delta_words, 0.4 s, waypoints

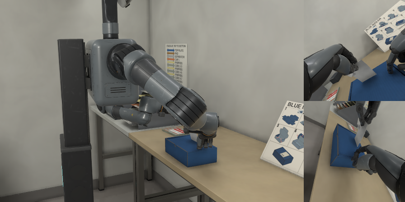R 214 477 1339, 2 99 16, 12 -16 98, 0, tips 35 77 94, 30 110 120, 6 40 65, -13 38 59. L 165 370 1475, 53 82 23, -76 57 -32, 0, tips 17 -42 123, 24 -54 124, 6 -55 124, -13 -48 120. Base. Camera 1344, 0 18 98, 100 2 0

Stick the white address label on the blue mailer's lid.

R down 6 near 2 tipnear 2t500499500i499493503m500500501r500500500 L right 4 up 3 away 2t503485494i499509496m500506497r500500500 B500500500
